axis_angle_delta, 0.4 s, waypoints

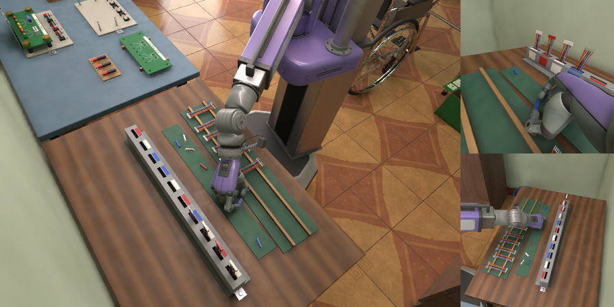R 457 482 803, -25 40 -88, 81 59 4, 11, tips 17 26 104, 18 69 105, 7 36 87, -9 31 78, -18 32 70. Base. Camera 703 803 1593, -30 -50 -81, -90 43 7

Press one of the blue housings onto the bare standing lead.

position: 0.0 0.0 0.0; gripper: 0.4; thumb: 0.0 0.5 0.0; index: 0.0 -0.5 -0.1; middle: 0.0 0.0 0.0; ring: 0.0 0.0 0.0; little: 0.0 0.0 0.0
base: 0.0 0.0 0.0
